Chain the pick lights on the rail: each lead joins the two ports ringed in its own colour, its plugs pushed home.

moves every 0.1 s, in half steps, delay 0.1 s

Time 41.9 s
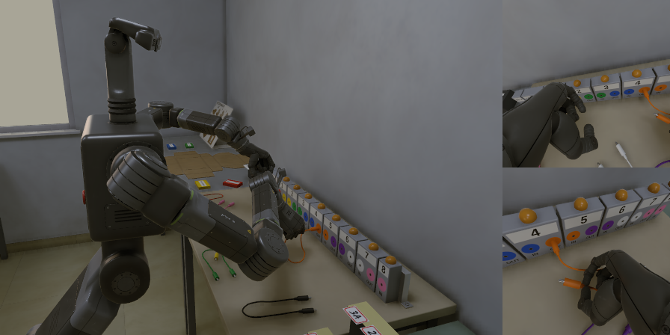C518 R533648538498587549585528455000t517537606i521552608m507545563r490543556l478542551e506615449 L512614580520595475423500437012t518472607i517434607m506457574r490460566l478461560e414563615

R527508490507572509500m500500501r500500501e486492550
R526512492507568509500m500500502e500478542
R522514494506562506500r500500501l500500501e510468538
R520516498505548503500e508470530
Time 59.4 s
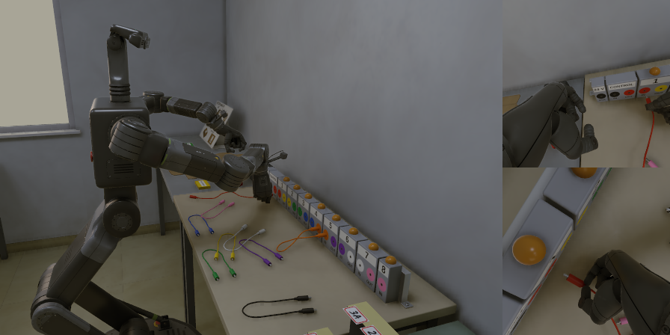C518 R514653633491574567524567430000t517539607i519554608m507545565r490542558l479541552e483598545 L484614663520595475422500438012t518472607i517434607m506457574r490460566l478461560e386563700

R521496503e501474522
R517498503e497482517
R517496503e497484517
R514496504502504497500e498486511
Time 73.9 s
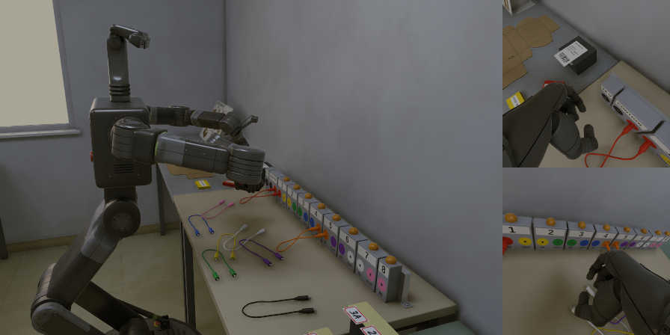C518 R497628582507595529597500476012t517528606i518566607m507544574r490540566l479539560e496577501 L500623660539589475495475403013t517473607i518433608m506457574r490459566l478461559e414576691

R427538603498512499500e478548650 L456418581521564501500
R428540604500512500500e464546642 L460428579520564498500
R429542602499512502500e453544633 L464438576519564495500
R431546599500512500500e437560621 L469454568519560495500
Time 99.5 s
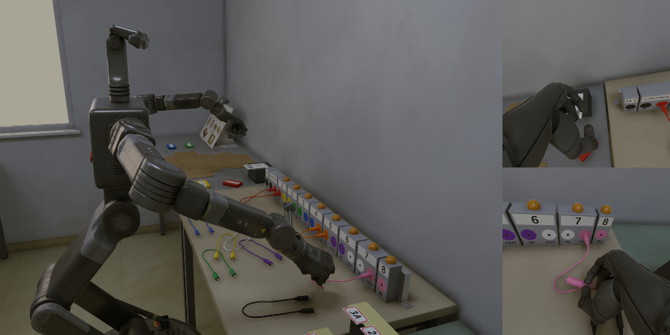C518 R545648477504590543598504481000t517538606i519555608m507545565r490543558l478542552e452569439 L484604689520595475422500437013t517473607i518433608m506457574r490459566l478461559e378566700

R540498473499556502500
R545500471499562502500t501504498i501496498e534504518
R549502469499570502500t501505497i501495497m500500499e541510525
R553504469499574502500t501506497i501494497r500500499l501500499
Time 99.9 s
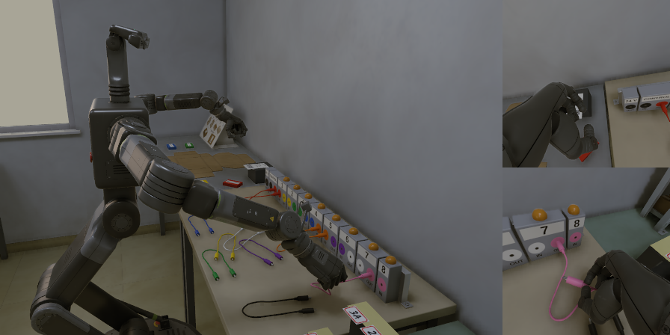C518 R553649472519590539584506446000t518539606i519555608m507545565r490543558l478542552e456571441 L484604689520595475422500437013t517473607i518433608m506457574r490459566l478461559e378566700

R550510471498574503500m500500498
R544512477499568502500t501507496i502493496l500500499
R538516483499562502500t501508496r500501499
R531518488499548502500t501507496i501493496
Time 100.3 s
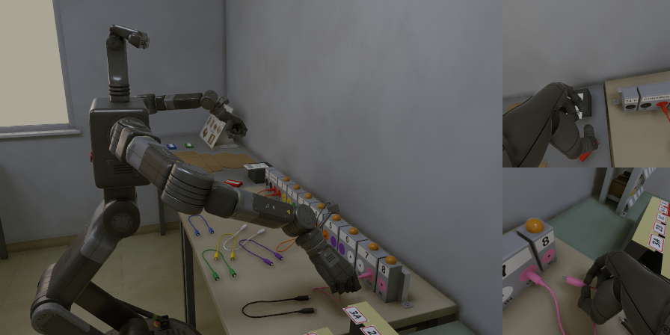C518 R564651466533591526550506414000t518539606i520555608m507545563r490542557l478542551e466575448 L484604689520595475422500437013t517473607i518433608m506457574r490459566l478461559e378566700

R524520496499532502500t501506497i500494497
R513514498500516500500t500503498i499497498
Ri500497499m500500501
Rr500499501l501500501
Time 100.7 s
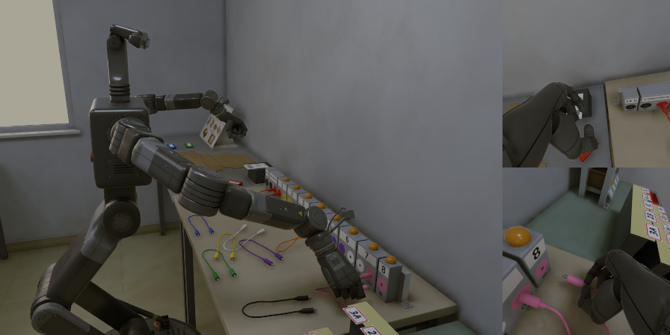C518 R568654465537591519532507406000t518539606i519555608m507545563r490543556l478542551e473579455 L485604689520595475422500437013t517473607i518433608m506457574r490459566l478461559e378566700

Rm500500502
hold
R500498500
R511494504500500504500
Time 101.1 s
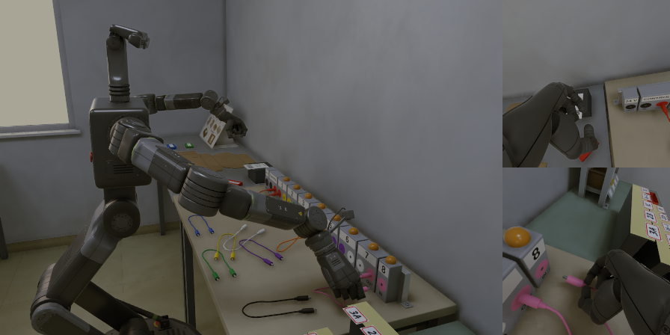C518 R568654465537591519532507406000t518539606i519555608m507545565r490542557l479542552e473579455 L485604689520595475422500437013t517473607i518433608m506457574r490459566l478461559e378566700

R525490513498500508500
R535490516498500508500
R535494516
R529498510e524500531
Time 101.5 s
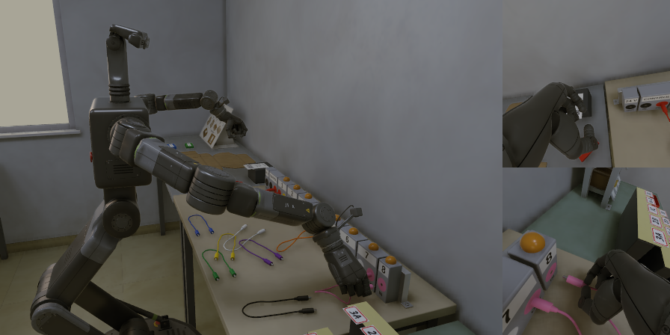C518 R573653467533593518532507406000t518539606i519555608m507545565r490542557l479542552e477580459 L485604689520595475422500437013t517473607i518433608m506457574r490459566l478461559e378566700

R521498508
R514496504
R510498503
R510498503
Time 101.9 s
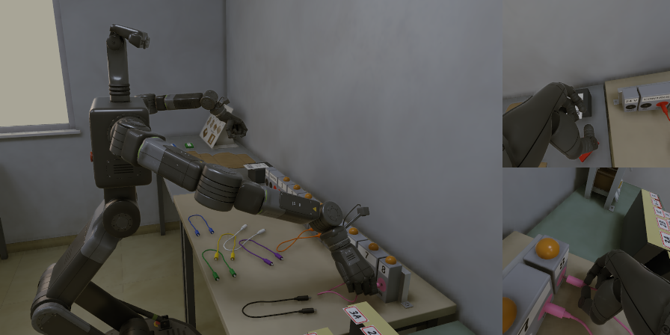C518 R577653468532593518532507406000t518539606i519555608m507545565r490542557l479542552e481580464 L485604689520595475422500437013t517473607i518433608m506457574r490459566l478461559e378566700

R510498506
R512496507t501504498i501496497
R512496512t501505498i501495497m500500499
R513496513t501506498i501494497r500501499
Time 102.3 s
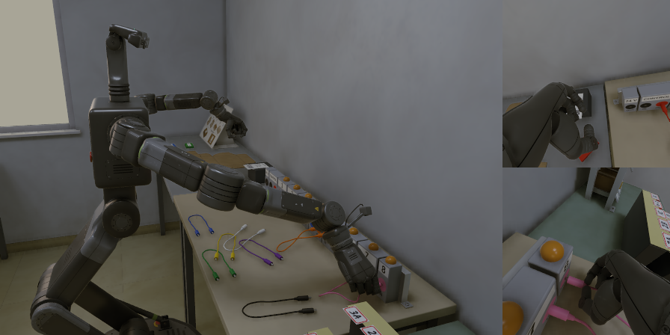C518 R578653468532593518532507405000t517539606i519555608m507545565r490542557l479542552e482581466 L484604689520595475422500437013t517473607i518433608m506457574r490459566l478461559e378566700

R516496516t501507497i501493497l500500499
R518494520t502507496i502493496m500500499
R520494521t502508496i501492496
R516496519i502492495
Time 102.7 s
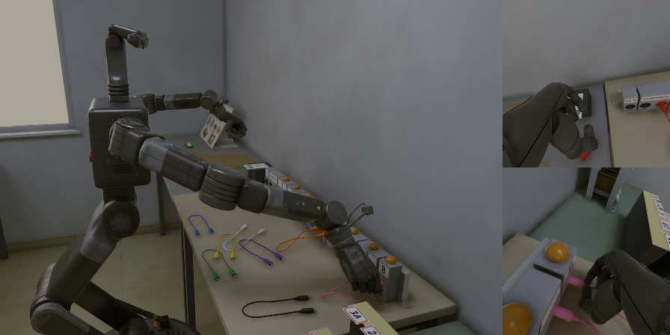C518 R579653469532593517531507405000t517539606i519556608m507545563r490543556l478542551e483581468 L484604689520595475422500437013t517473607i518433608m506457574r490459566l478461559e378566700

hold
hold
hold
R509496508
R502496501t501504497i500494496m500500501r499499501l500500501
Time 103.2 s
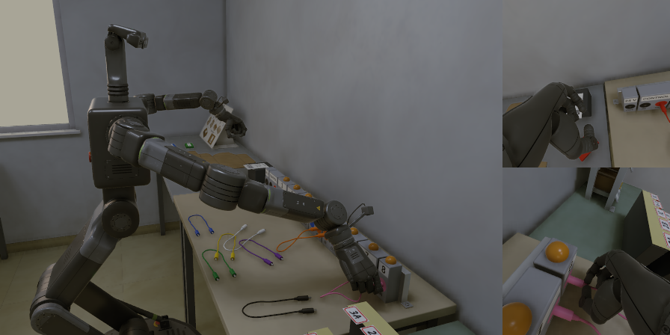C518 R579653469532593517531506405000t517539606i519556608m507545563r490543556l478542551e484581469 L484604689520595475422500437013t517473607i518433608m506457574r490459566l478461559e378566700

R500498500t501497500i500502499m500499506r499500503l500499503
Rt501490502i499509500m500499509r500498508l501498507
R499492502t501488501i499510500r500499505
R493486500i498510501m499500505
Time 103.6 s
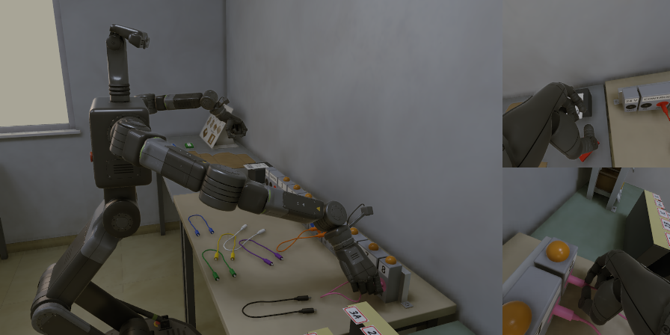C518 R580654470533593518532507406000t518536606i519558607m507543569r490542560l478540555e483581468 L484604690520595475422500437013t517473607i518433608m506457574r490459566l478461559e377566700

R478480498t500497499i499504500r500500502l500500502
R463472503500498500500i500501500
R448466513500484500500i500499500m500500501
R436468525500468500500r500499501
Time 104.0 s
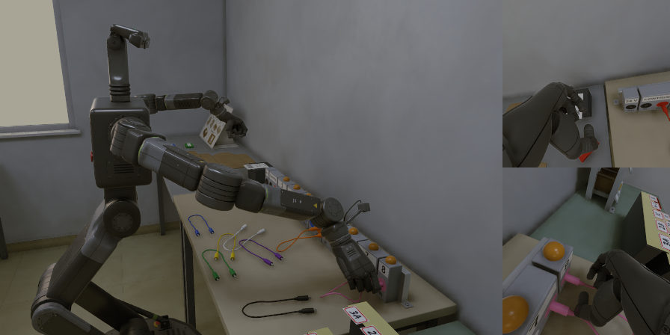C518 R576650470533593518533507406012t518528606i517567608m506543574r490541564l478539559e480579463 L485604690520595475422500437013t517473607i518433608m506457574r490459566l478461559e378566700

R429472532501448498500
R430478539501436498500r500499501
R429482544501430498500
R430486547501428498500
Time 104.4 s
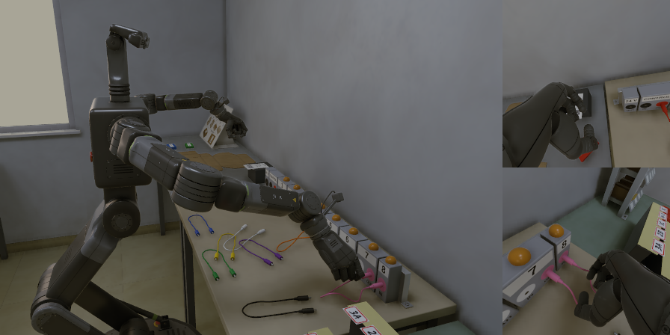C518 R563645476527593527559506419012t518528606i517567608m506543574r490540566l478539559e468574450 L484604689520595475422500437013t517473607i518433608m506457574r490459566l478461559e378566700

R432488548501426498500
R432490550503426499500
R433490553503426499500
R435492554503428499500
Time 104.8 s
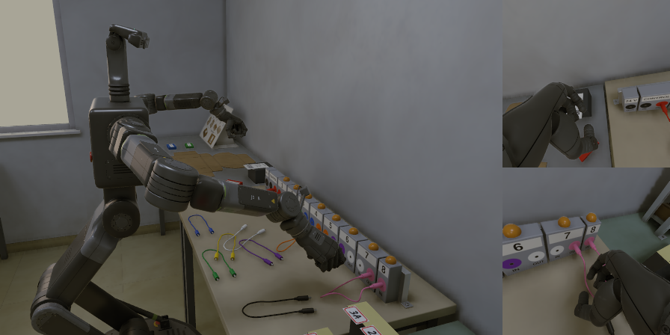C518 R549643485512592536590506456012t518528606i517567608m506543574r490540566l478539559e457570441 L484604689520595475422500437013t517473607i518433608m506457574r490459566l478461559e378566700

R435494554503428499500
R435494554503428499500
R436496557503428499500
R436496560503428499500
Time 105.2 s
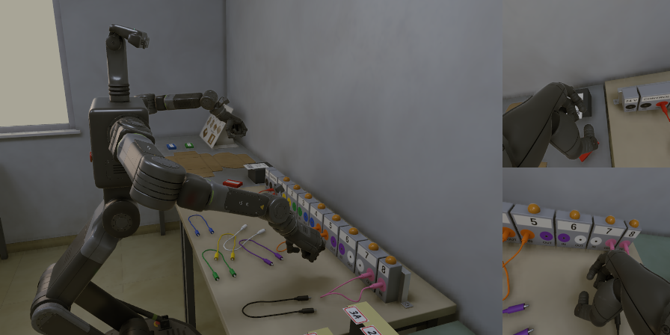C518 R536642496494592539600505503012t518528606i517567608m506543574r490540566l478539559e452568438 L484604689520595475422500437013t517473607i518433608m506457574r490459566l478461559e378566700

R435498561503426499500
R436498560503426499500
R435500561503426502500
R437500562503426502500e534510518
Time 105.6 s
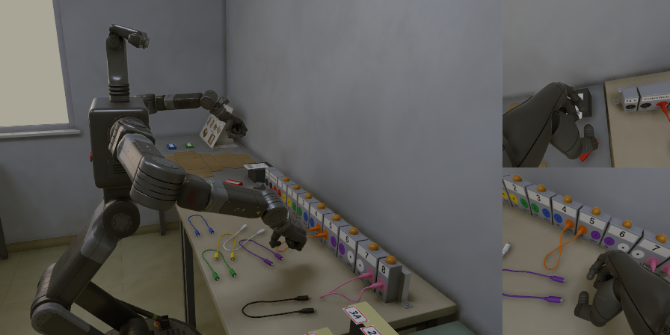C518 R523641507477591533587504549012t518528606i517567608m506543574r490540566l478539559e453568439 L484604689520595475422500437013t517473607i518433608m506457574r490459566l478461559e378566700

R437500562502426501500e540506522
R438500561503428499500e541508525
R435500561502426501500
R435502561503428502500
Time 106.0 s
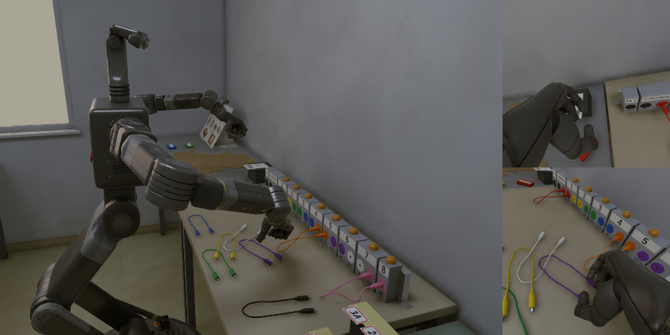C518 R510642518463591520554504584012t518528606i517567608m506543574r490540566l478539559e459570443 L484604689520595475422500437013t517473607i518433608m506457574r490459566l478461559e378566700

R435504561501428503500
R435504561501428503500
R438504561501428503500
R438504561502428501500
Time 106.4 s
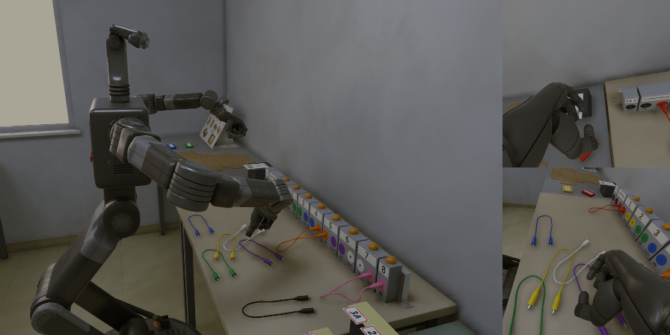C518 R497642529457590501508503600012t518528606i517567608m506543574r490540566l478539559e469574451 L484604689520595475422500437013t517473607i518433608m506457574r490459566l478461559e378566700

R436506560501430503500e562518572
R436506560501430503500e560516578
R437506558501428503500e560516587
R437506558501428503500
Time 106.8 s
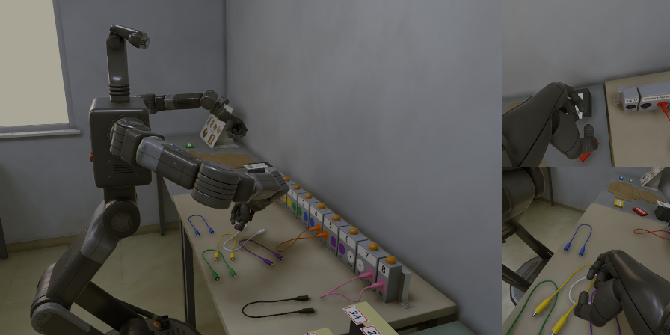C518 R485644540460590481461503592012t518528606i517567608m506543574r490540566l478539559e481578464 L484604690520595475422500437013t517473607i518433608m506457574r490459566l478461559e378566700

R438508556501430503500
R437510555501428503500
R439510552499430502500e537518613
R440512550499430502500e530516618
